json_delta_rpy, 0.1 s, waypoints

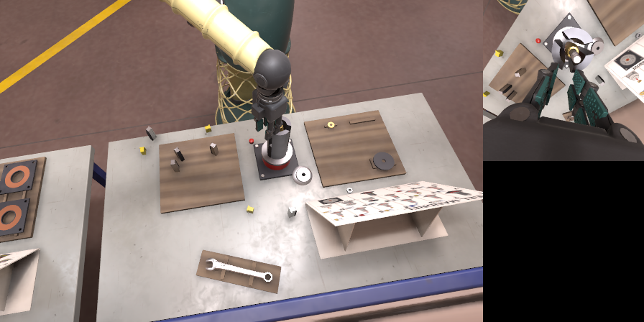R 729 -57 263, 1 -2 -100, 86 52 0, 29. Base. Camera 1200 -153 993, -46 1 -89, 13 99 -6

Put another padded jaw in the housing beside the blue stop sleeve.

{"arm": {"position": {"x": -18.4, "y": -44.3, "z": 7.8}, "rotation": {"roll": 0.4, "pitch": -0.3, "yaw": -0.1}, "grip": 0.39}, "base": {"forward": 0.2, "left": 0.0, "turn_left": 0.0}}
